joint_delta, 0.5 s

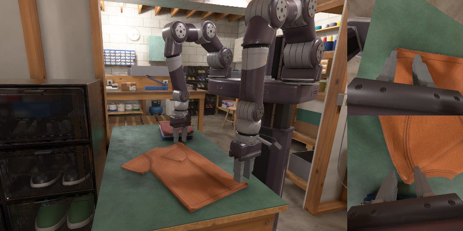R joints 5 47 37 111 0 -16 93, 298 -210 844, 0 0 -100, 99 -13 0, 36. L joints -4 40 50 93 2 -2 -95, 344 168 842, 0 0 -100, 99 -13 0, 34. Torso joints 827. Base. Camera 873 465 1178, -60 -77 -23, -79 61 2

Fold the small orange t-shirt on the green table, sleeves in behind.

R486463464504498569510500 L499481459508475553535500 B500500500
